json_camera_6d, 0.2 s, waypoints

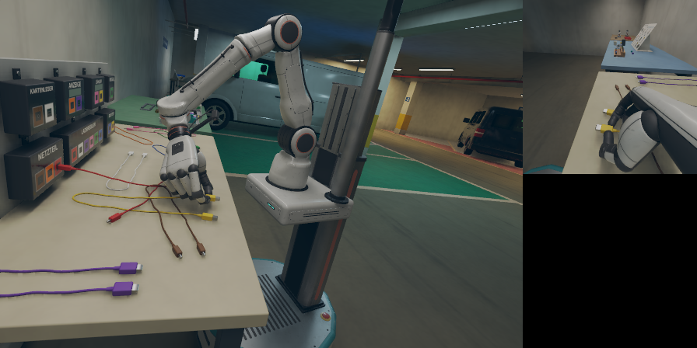R -148 75 768, 35 88 30, 0 33 -95, 1, tips 26 50 154, 26 82 156, 9 63 90, -14 58 80, -31 59 73. Base. Camera 1210, 18 -93 -31
{"arm": {"position": [-0.148, 0.075, 0.768], "rotation": [0.935, -0.334, -0.118, -0.003, 0.326, -0.945], "gripper": 0.001, "thumb": [0.026, 0.050, 0.154], "index": [0.026, 0.082, 0.156], "middle": [0.009, 0.063, 0.090], "ring": [-0.014, 0.058, 0.080], "little": [-0.031, 0.059, 0.073]}, "base": [0.000, 0.000, 0.000]}

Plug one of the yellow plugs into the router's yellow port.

{"arm": {"position": [-0.163, 0.037, 0.783], "rotation": [0.947, -0.275, -0.164, -0.083, 0.285, -0.955], "gripper": 0.000, "thumb": [0.026, 0.058, 0.150], "index": [0.028, 0.073, 0.152], "middle": [0.009, 0.064, 0.089], "ring": [-0.014, 0.060, 0.079], "little": [-0.030, 0.059, 0.072]}, "base": [0.000, 0.000, 0.000]}
